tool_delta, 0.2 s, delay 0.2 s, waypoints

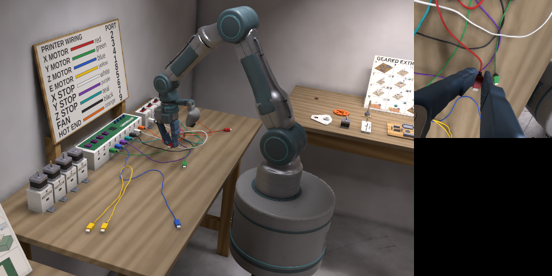R -72 788 1568, 15 99 -6, 90 -16 -40, 14. Base. Camera 1701, 3 43 90, 100 -7 0

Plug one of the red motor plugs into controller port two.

R505488512500500500486 B500500500
